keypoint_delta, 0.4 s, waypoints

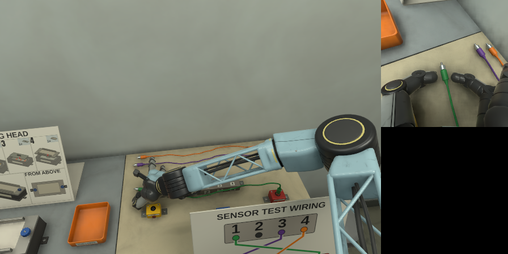R -231 859 542, -59 71 37, 41 -13 90, 27, tips 0 -26 157, 30 125 157, 0 24 160, -30 122 159. Base. Camera 1719, -3 69 72, 100 4 0

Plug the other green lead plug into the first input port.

R500501500504499509496501491t500505501i500500499m500495500r500503498 B500500500
